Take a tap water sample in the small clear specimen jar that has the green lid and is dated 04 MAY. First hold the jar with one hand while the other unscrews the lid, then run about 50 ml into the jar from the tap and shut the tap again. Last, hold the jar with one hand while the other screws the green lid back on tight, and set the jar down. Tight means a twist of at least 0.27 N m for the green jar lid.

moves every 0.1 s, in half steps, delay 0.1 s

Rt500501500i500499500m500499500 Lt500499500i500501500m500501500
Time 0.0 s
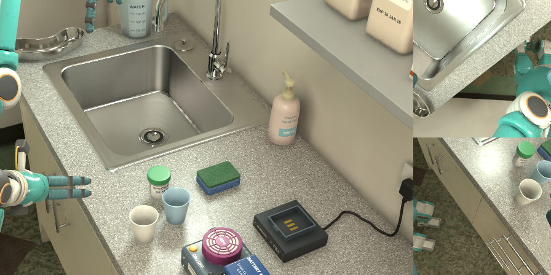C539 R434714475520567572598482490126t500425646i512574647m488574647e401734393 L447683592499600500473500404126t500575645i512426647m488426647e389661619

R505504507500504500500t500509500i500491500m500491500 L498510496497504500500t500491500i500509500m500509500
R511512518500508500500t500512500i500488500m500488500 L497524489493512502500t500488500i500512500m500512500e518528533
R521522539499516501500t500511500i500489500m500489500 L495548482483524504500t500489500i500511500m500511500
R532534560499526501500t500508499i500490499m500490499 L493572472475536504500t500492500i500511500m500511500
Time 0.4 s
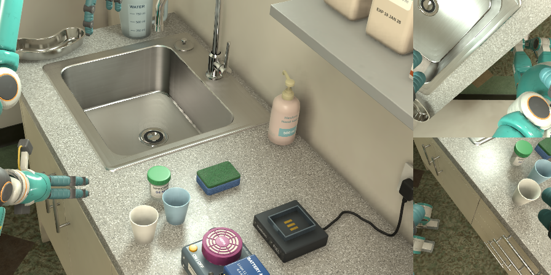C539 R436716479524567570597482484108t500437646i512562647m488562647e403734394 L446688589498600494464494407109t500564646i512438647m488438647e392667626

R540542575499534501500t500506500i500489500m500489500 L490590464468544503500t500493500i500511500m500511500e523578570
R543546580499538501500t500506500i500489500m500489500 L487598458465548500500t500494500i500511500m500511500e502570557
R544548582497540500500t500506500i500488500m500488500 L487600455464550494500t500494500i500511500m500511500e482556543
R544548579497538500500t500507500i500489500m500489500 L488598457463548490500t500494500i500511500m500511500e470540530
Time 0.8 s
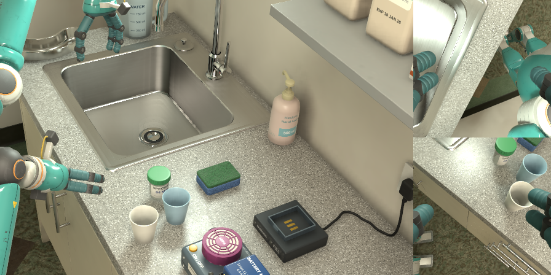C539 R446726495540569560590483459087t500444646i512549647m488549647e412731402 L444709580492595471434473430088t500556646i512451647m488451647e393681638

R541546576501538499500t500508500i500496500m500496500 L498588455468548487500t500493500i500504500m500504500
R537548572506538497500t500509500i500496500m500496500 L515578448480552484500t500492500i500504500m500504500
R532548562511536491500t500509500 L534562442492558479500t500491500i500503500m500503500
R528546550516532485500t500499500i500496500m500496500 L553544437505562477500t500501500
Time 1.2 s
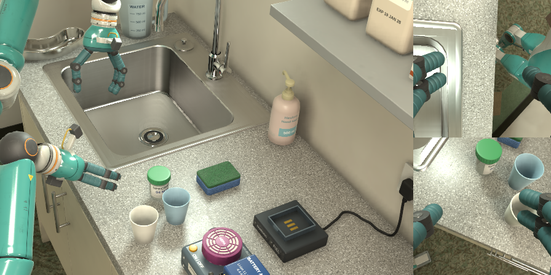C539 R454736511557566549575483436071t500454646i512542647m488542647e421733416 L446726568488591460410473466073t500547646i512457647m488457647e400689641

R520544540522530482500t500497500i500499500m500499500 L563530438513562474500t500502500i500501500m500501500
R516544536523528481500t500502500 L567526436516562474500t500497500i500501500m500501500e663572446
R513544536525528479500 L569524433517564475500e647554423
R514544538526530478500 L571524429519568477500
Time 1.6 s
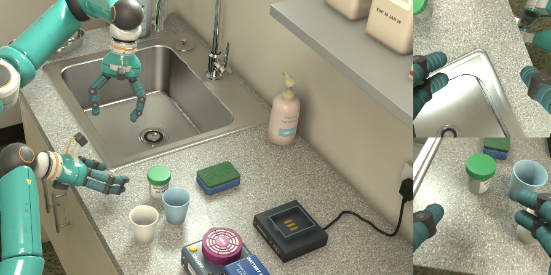C539 R458745519575549545557487419069t500455646i512541647m488541647e423746425 L460732555490596476401493511069t500545646i512458647m488458647e434703631

R516546539529532475500t500503500i500497500m500497500 L575528428520572478500t500498499i500503499m500503499e613532395
R516544539526530475500t500511499i500491499m500491499e475602569 L575528428520572481500t500490499i500509499m500509499e585506396
R511540538524528476500t500501500i500501500m500501500e456610574 L568526432521570484500t500499500i500499500m500499500e560482405
R508528529519522482500i500503500m500503500e456586560 L552518447516554485500t500501500i500497500m500497500e534474431
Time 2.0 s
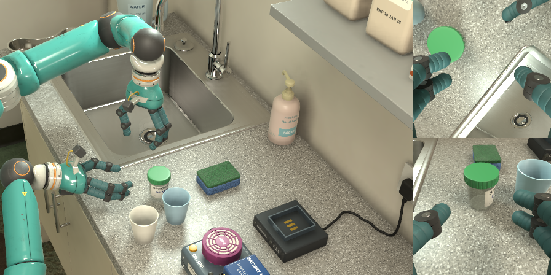C539 R462755528591526532534498406059t500461646i512538647m488538647e418767440 L478738538497600497423500564060t500539646i512462646m488462646e454705608

R506522517511514488500e469556537 L534516466509536490500e519488455
R503510508507508493500e484526518 L519508485505518494500
Re493508505
hold
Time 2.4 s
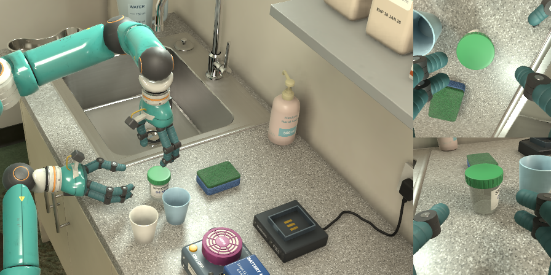C539 R462757530594521528529501404065t500458646i512541647m488541647e413775445 L481739535500600501432500573066t500542646i512459646m488459646e457704602

hold
R510506501e496508502 L500506500
R520512505e487516505 L501512499
R533518509e485520508 L504522498
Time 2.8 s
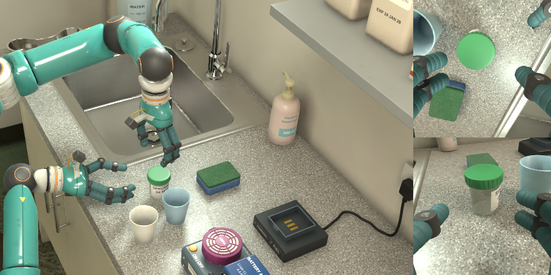C539 R465759531594521528529501404065t500458646i512541647m488541647e412777445 L482741535500600500431500573066t500542646i512459646m488459646e457704602

R544524511e488514508 L506528497500502500500
R550528511e484522512 L506538497
R551522512e485518516 L506538497
R544520514 L504538498
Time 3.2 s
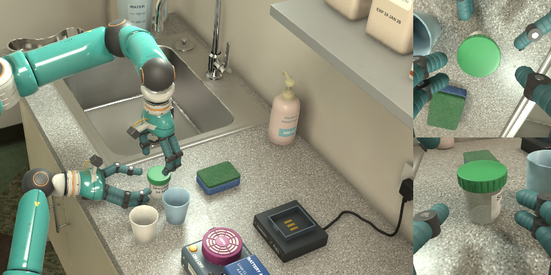C539 R476764533594521528529501404065t500458646i512541647m488541647e409780448 L483749535500600500432500573066t500542646i512459646m488459646e457707603

R539512511 L503532500
R527508509 L501530499
R517504505 L500526500
R509502502 L500518500
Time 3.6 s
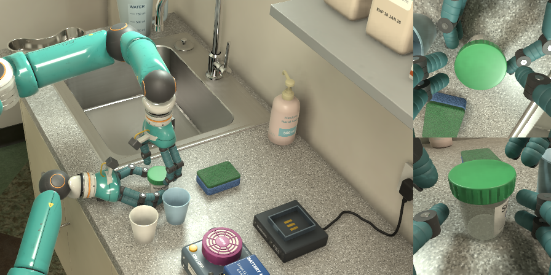C539 R481766535594521528529501404065t500458646i512541647m488541647e410780450 L483755534500600500432500573066t500542646i512459646m488459646e457710603

L500510500
R500500500 L500506500
hold
hold
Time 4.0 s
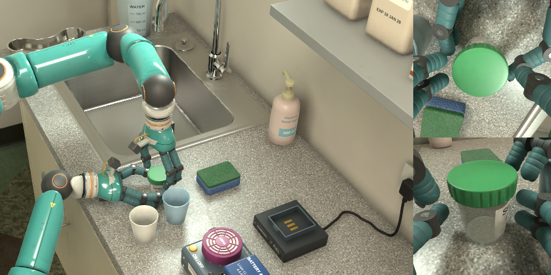C539 R481766535594521528529501404065t500458646i512541647m488541647e410780450 L483756535500600500432500573066t500542646i512459646m488459646e457711604

hold
Rt500505500i500495500m500495500 Lt500495500i500505500m500505500
hold
Rt500505500i500495500m500495500 Lt500495500i500505500m500505500
Rt500505500i500495500m500495500 Lt500495500i500505500m500505500
Rt500505500i500495500m500495500 Lt500495500i500505500m500505500
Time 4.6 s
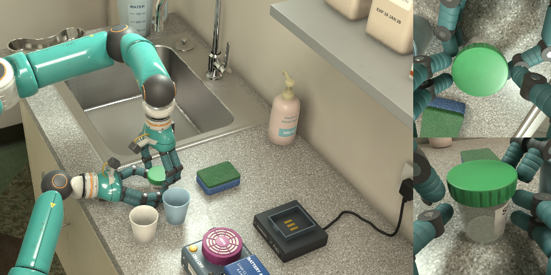C539 R481766535594521528529501404053t500465646i512535647m488535647e410780450 L483756535500600500432500573053t500535646i512465646m488465646e457711604

Rt500505500i500495500m500495500 Lt500495500i500505500m500505500
Rt500506500i500495500m500495500 Lt500498500i500505500m500505500
Rt500506500i500495500m500495500 Lt500495499i500503500m500503500
Rt500506500i500495500m500495500 Lt500486496i500509498m500509498
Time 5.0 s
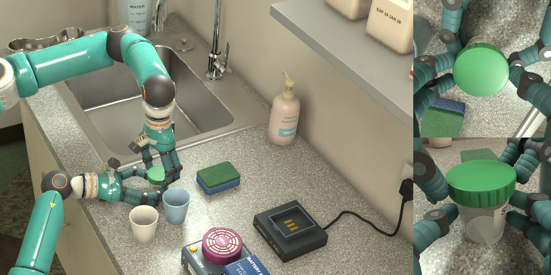C539 R481766535594521528529501404043t500470646i512530647m488530647e410780450 L483756535500600500432500573050t500534646i512468647m488467647e457711604

Rt500505498i500497499m500497499 Lt500477493i500515496m500516496
Rt500514496i500490498m500490498 Lt500475492i500518495m500518495
Rt500522492i500483495m500484495 Li500519496m500519496
Rt500525491i500481495m500481495
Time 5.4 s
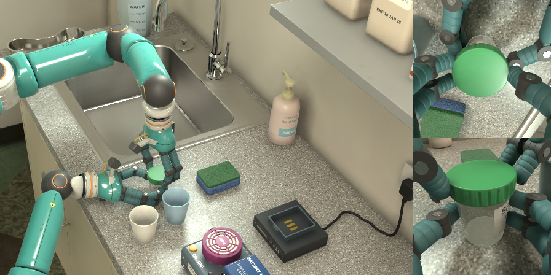C539 R482766535594521528529501404040t500472645i512529647m488529646e410780450 L483756535500600500432500573047t500532645i512468646m488468646e457711604

Ri500480494m500480494
L500500500500496500500t500476493
L500500500500488500500
Rm500481495 L500500500500478500500
L500498500500468500500
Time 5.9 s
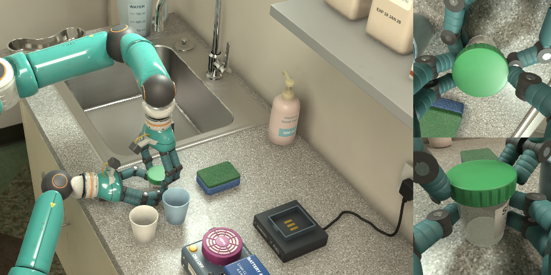C539 R482766535594521528529501404039t500472645i512529647m488529646e410780450 L483756534500600500428500569047t500532645i512469646m488468646e457711604

L501498501500462500500
L501500501500460500500
L501500501500454500500
Rt500521493i500478493m500479494 L501500501500448500500
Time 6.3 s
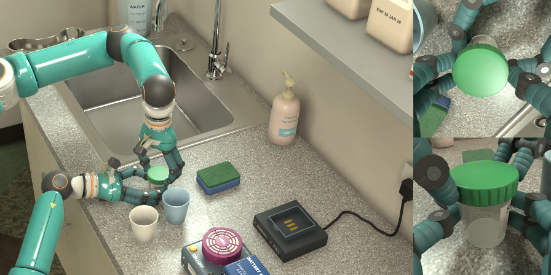C539 R482766535593521530530500405039t500474644i512530647m488530647e410779450 L483756534500600500412500548046t500532645i512469646m488468647e457711603

L501500501500440500500
L501498501500428500500
L501498501500430500500e497490503
R499500499500502500500 L501500501500442500500
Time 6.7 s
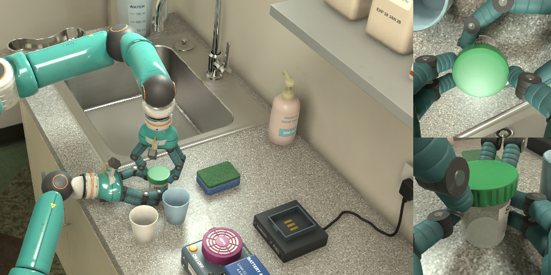C539 R482766535593521529530500404039t500473645i512529647m488529647e410780450 L483756534500600500400500498046t500532645i512469646m488468647e457710604

L501500501500464500500
R499500499 L501498501500484500500
hold
hold
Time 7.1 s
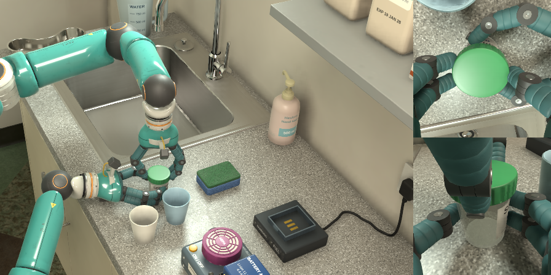C539 R482766535593521529529500404039t500473645i512529647m488529647e410780450 L483756534500600500402500482046t500532645i512469646m488468647e457709604

L501500501500482500500
L501500501500462500500
L500500503500436500500
L500498503500414500500
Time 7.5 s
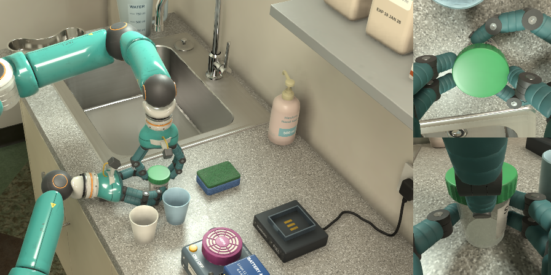C539 R482766535593521529529500404039t500473645i512529647m488529647e410780450 L483756534499600500410499456046t500532645i512469646m488468647e457709604

L501498501500402500500
L501498501500396500500e497486500
L501498501500394500500
L500498503500396500500
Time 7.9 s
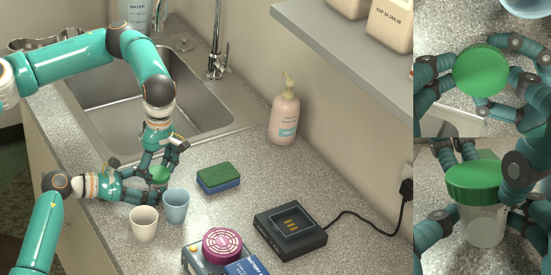C539 R482766535594521529529500404039t500473645i512529647m488529647e410780450 L483756534500600500455500411046t500532645i512469646m488468647e456707604

L500500503500396500500
L501498501500396500500
L501498501500396500500
L500498500500396500500e496484502
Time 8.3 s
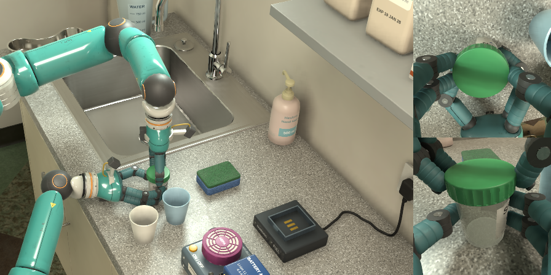C539 R481766535594521529529500404039t500472645i512529647m488529647e410780450 L483756534500600500539500408046t500532645i512469646m488468647e456706604

L499498501499396501500
L499498501499396501500
L501500501500396500500
L501498501500396500500
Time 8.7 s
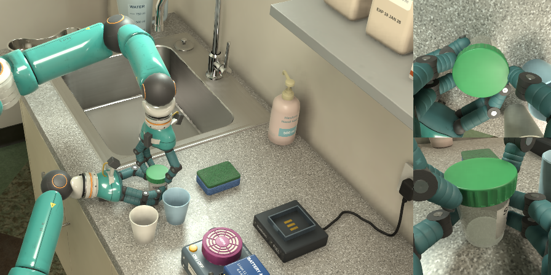C539 R481766535594521529529500404039t500472645i512529647m488529647e410780450 L483756534500600500588500452046t500532645i512469646m488468647e456704604

L500498500500396500500
L500498500500396500500
L500498500500396500500e497486500
L500498500499398501500
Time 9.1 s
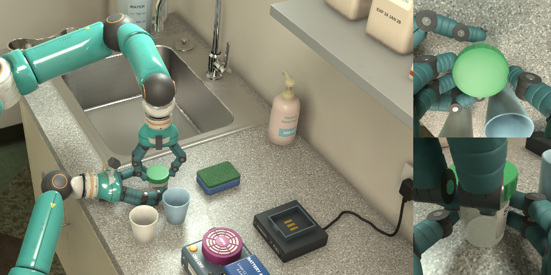C539 R482766535594521529529500404039t500472645i512529647m488529647e410780450 L483756534500600500596500526046t500532645i512469646m488468647e455702604

L500496500499396501500
L501496501500398500500
L501494501500416500500
L500492500500438500500
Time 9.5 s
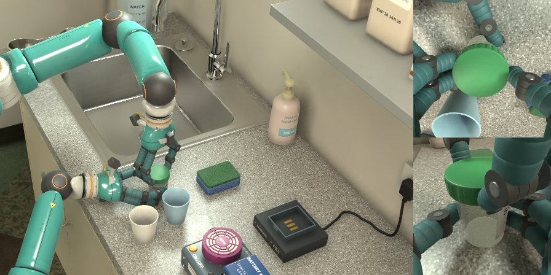C539 R482766535594521529529500404039t500472645i512529647m488529647e410780450 L483755535500600500553500585046t500532645i512469647m488468647e455701604

L500492500500466500500
L500492500500488500500
L500494500
hold
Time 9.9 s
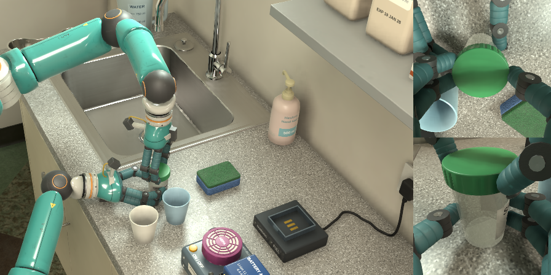C539 R481766535594521528529500404039t500472645i512529647m488529647e410780450 L483753535500600500534500594046t500532645i512469647m488468647e455700604

hold
hold
L500494500
L500488503500504500500
L502482510500516500500i500518495m500519495
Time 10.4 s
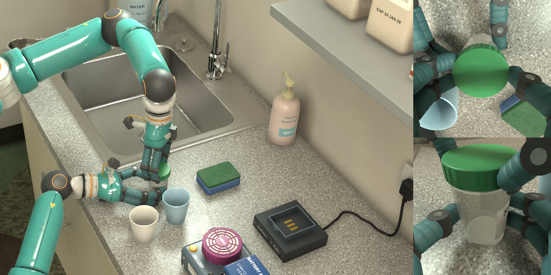C539 R481766535594521529529500404039t500472645i512529647m488529647e410780450 L483752535500600500534500594046t500532645i512469647m488468647e454700604

L504482522500532500500
L507488539500554500500e481492529
L511498553500572500500e480502536
L514502562501584499500e478510542
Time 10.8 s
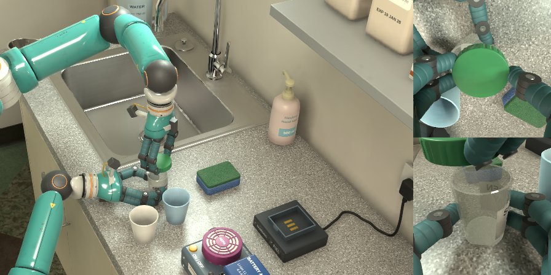C539 R481766535594521529529500404039t500472645i512529647m488529647e410780450 L484749542500600500567500575046t500532645i512469646m488468647e451699609

L515506563501590499500e475508542
L514514559501586499500
L512522552501576499500
L509540541501560501500
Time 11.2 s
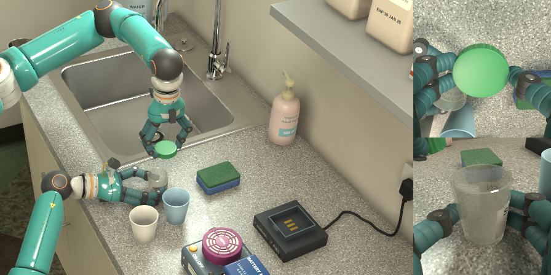C539 R481766535594521529529500404039t500472645i512529647m488529647e410780450 L487752555500600500598500522046t500532645i512469646m488468647e446701618

L505556529501546501500
L504564520501532499500
L505562513500522497500
L502550507500514500500
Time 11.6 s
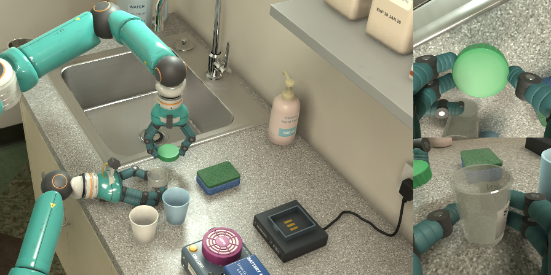C539 R481766535594521529529500404039t500472645i512529647m488529647e410780450 L488763560500600500600500497046t500532645i512469646m488468647e445706621

L500534503500508500500
L500520500
L500510500
L500504500
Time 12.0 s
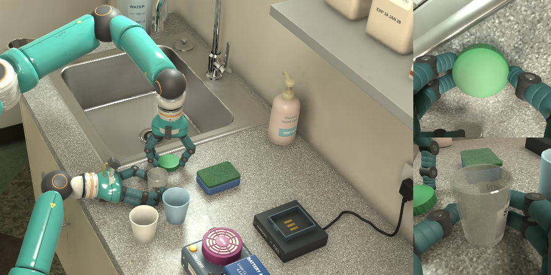C539 R481766535594521529529500404039t500472645i512529647m488529647e410780450 L489770560500600500600500492046t500532645i512469646m488468647e445707621

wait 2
R500500500t500511497i500489497m500490497 Lt500488498i500509498m500510498
Rt500499500i500499500m500499500 L500500500t500501500i500501500m500501500
Rt500499500i500501500m500502500 Lt500501500i500499500m500499500
Rt500498500i500503500m500503500 Lt500502499i500497500m500497500
